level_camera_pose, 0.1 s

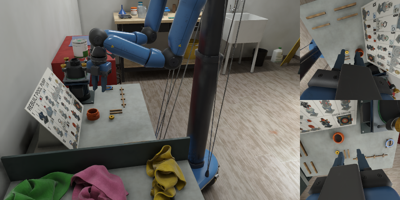R -287 512 1120, -12 99 -2, -21 0 98, 42. L -222 466 905, -8 100 -1, -97 -7 25, 32. Base. Camera 724, 1 50 86, 100 -1 0
R428628530488599498479500598042 L444617476492600499403493525032 B500500500

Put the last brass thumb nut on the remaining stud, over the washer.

R435639523484599497480500598042 L445616476
